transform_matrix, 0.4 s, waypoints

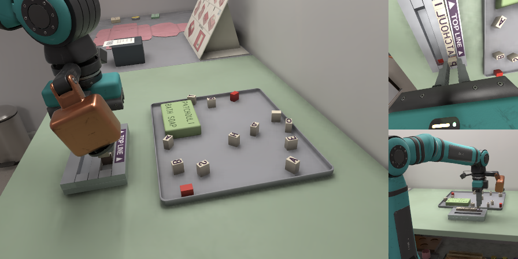R 552 -60 71, 0 0 -100, 97 24 0, 19. Camera 769 -464 349, -10 85 -52, 99 7 -8
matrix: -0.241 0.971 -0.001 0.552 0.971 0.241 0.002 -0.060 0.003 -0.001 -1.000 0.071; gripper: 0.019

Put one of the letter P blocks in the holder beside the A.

matrix: -0.241 0.971 -0.001 0.552 0.971 0.241 0.002 -0.057 0.002 -0.001 -1.000 0.045; gripper: 0.000
